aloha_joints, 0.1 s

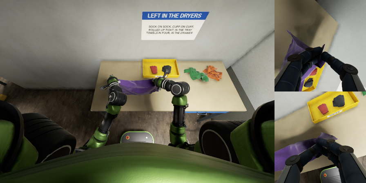R joints -1 -12 138 40 -78 103, 488 -144 1202, 60 3 -80, -22 -95 -20, 0, tips 0 -5 146, 12 5 147, -12 5 147. L joints -28 -17 134 -58 -60 -130, 488 171 1202, 61 22 -76, 72 27 65, 0, tips 0 10 147, 12 -4 147, -12 -7 148. Torso joints 828. Base. Head 0 63. Camera 95 -1 1814, 45 0 -89, 0 -100 0
[-0.490, -0.288, 2.347, -1.015, -1.047, -2.274, 0.00, 0.000, 0.010, 0.147, 0.012, -0.004, 0.147, -0.012, -0.007, 0.148, -0.009, -0.213, 2.413, 0.703, -1.362, 1.802, 0.00, 0.000, -0.005, 0.146, 0.012, 0.005, 0.147, -0.012, 0.005, 0.147, 0.828, 0.000, 0.000, 0.000, 0.000, 1.100]

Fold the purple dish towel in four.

[-0.480, -0.291, 2.351, -1.008, -1.039, -2.279, 0.00, 0.000, -0.017, 0.131, 0.012, 0.016, 0.136, -0.012, 0.016, 0.136, 0.001, -0.212, 2.414, 0.711, -1.368, 1.796, 0.00, 0.000, 0.020, 0.131, 0.012, -0.015, 0.137, -0.012, -0.015, 0.137, 0.828, 0.000, 0.000, 0.000, 0.001, 1.099]
